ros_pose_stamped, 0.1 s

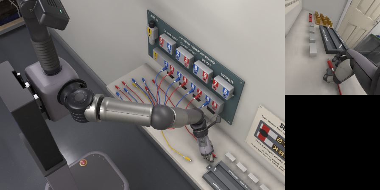R 468 -476 0, 31 -28 -91, -67 -74 0, 15, tips 14 20 91, 14 59 92, 5 36 63, -8 34 55. Base. Camera -155 -865 1269, 36 52 -77, 80 -60 -4
pose: {position: {x: 0.4681, y: -0.4763, z: 0.0004}, orientation: {x: 0.912, y: -0.349, z: 0.201, w: 0.078}}
gripper: {position: 0.0153}
thumb: {thumb_x: 0.0144, thumb_y: 0.0197, thumb_z: 0.0907}
index: {index_x: 0.0144, index_y: 0.0588, index_z: 0.0919}
middle: {middle_x: 0.0052, middle_y: 0.0364, middle_z: 0.0627}
ring: {ring_x: -0.0083, ring_y: 0.0341, ring_z: 0.0552}
base: {forward: 0.0000, left: 0.0000, turn_left: 0.000}

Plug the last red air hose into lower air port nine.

pose: {position: {x: 0.4685, y: -0.4764, z: -0.0016}, orientation: {x: 0.912, y: -0.346, z: 0.204, w: 0.078}}
gripper: {position: 0.0151}
thumb: {thumb_x: 0.0144, thumb_y: 0.0195, thumb_z: 0.0907}
index: {index_x: 0.0144, index_y: 0.0588, index_z: 0.0918}
middle: {middle_x: 0.0052, middle_y: 0.0360, middle_z: 0.0620}
ring: {ring_x: -0.0083, ring_y: 0.0342, ring_z: 0.0545}
